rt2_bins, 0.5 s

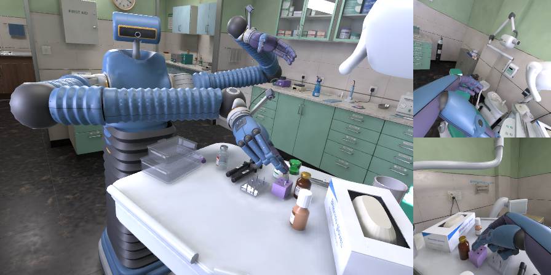R 924 2 57, 74 29 -60, 52 -82 24, 0, tips 17 41 143, 14 54 143, 7 35 71, -10 35 57. L 582 318 282, 83 -37 -42, -36 -93 10, 116, tips 15 27 139, 23 -111 142, 6 -111 142, -11 -112 137. Camera 1226 -436 306, -75 55 -36, 56 82 8

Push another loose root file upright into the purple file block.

0 127 128 123 128 128 128 255 128 128 128 128 128 128 128 128 128 128 128 128 128 128 128 128 128 128 0 128 128 128 128 128 128 128 128 128 128 128 128
